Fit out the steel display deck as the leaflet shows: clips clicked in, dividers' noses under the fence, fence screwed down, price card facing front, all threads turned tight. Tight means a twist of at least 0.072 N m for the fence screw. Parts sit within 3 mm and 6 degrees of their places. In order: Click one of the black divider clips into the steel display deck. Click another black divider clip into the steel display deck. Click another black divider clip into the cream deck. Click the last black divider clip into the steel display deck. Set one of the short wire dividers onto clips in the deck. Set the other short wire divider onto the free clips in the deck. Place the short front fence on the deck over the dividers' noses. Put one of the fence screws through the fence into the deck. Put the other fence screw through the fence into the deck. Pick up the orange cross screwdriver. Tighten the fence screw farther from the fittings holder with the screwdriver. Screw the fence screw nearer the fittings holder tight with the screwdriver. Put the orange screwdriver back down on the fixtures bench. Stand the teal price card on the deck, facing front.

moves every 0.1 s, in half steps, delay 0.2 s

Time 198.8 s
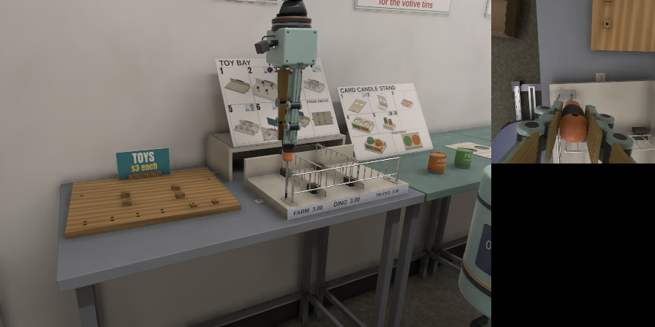C518 R524548468500600500480500598031e606380456

R502504499501584497500
R506504501500584500500
R504504499500584500500
R503504501499584498500
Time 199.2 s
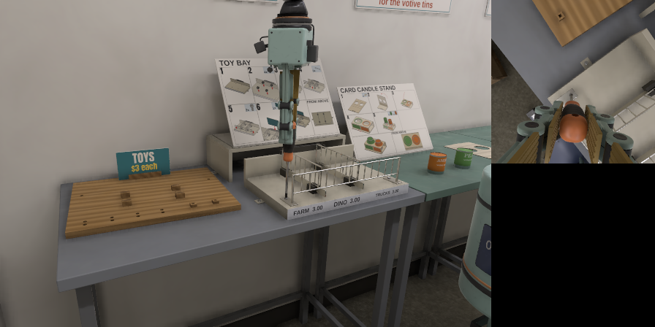C518 R524548468500600500539500592031e606380456

R506504498500584500500
R506504498500584500500
R505504497500584500500
R499504496501584497500
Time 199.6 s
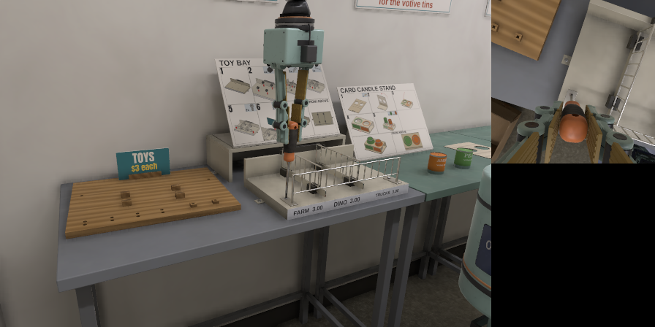C518 R525548468499600500585501553031e607379456

R502504496499584498500
R502504499497584499500
R502504499497584499500
R501504494500582500500
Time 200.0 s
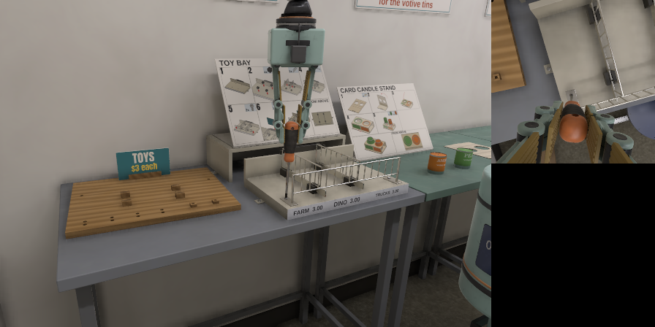C518 R526548468500600500600500496031e607379455

R500504493502556499500
hold
R501504502497506499500
hold
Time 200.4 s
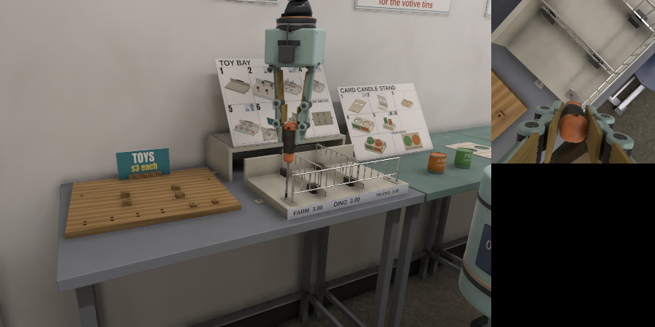C518 R526548467500600501588501453031e607379455

R501502502
R499494498
R499482498499500498500
R492468495496492498500
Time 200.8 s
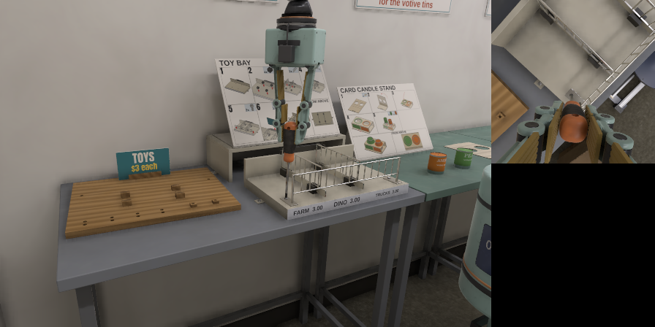C518 R526548467500600500588500452031e608379456

R485456488493478497500
R468476480490460492500
R457496471488444489500
R448510472484438486500
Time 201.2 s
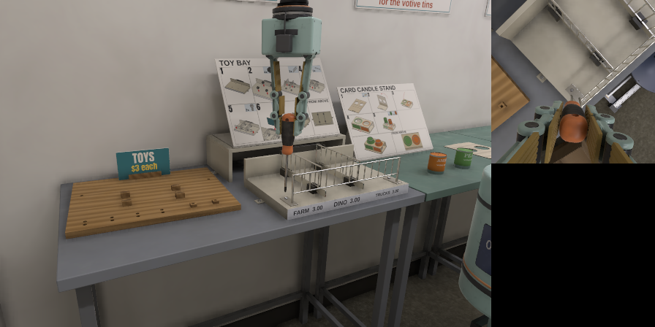C518 R524542466502600498592498462031e609378455

R450512468485434488500
R449516469483434489500
R450518468483434489500
R450520471483436489500
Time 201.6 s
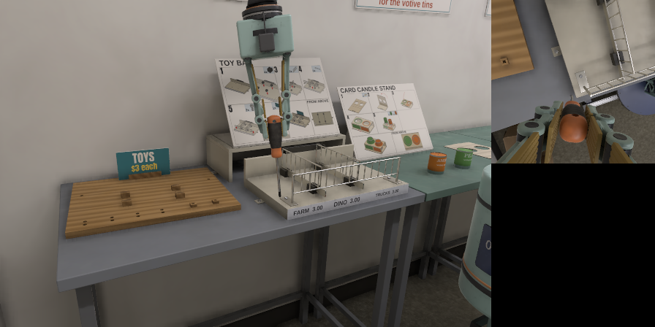C518 R513543459514599492599486507031e595385456

R453520471483436489500
R454520470485434491500
R454520470485434491500
R452520467485434488500
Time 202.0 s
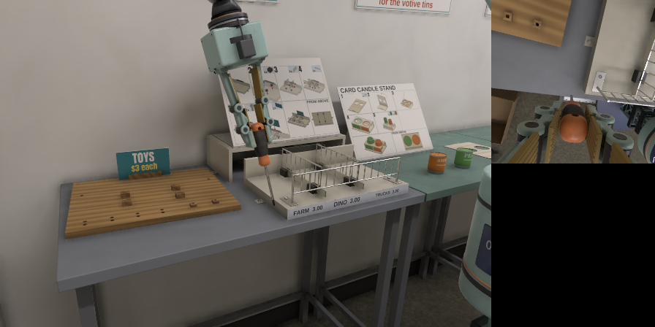C518 R502547452529595491579482559031e574399453

R452520469485436488507
R453522471485436488500
R458522472486434490500
R461522473486434490500
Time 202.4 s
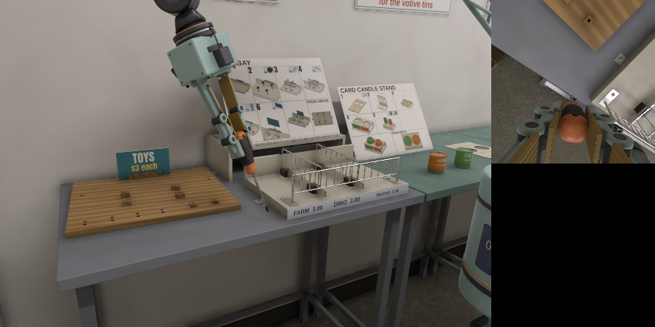C518 R492551446541591497541484590031e559412447

R465522475486434490500
R464522478486436490500
R465524480486440490500
R472526482490452492500
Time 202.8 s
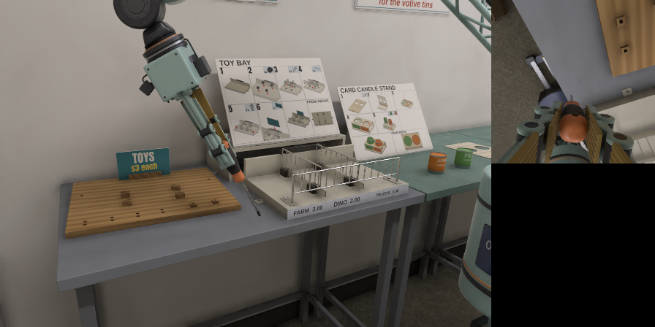C518 R485555441546588507500492600031e550421441

R481528486494464494500
R490522492496480498500
R493518500498494501500
R480524494496500512500
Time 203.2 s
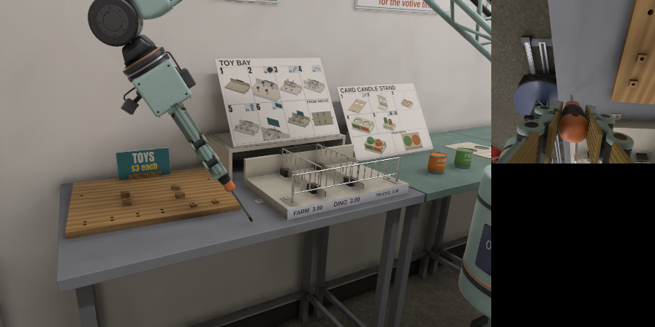C518 R480560438548586517468500595031e543431434

R460536486491500523500
R449548483488500529500
R451550484489500531500
R458550487489502531500
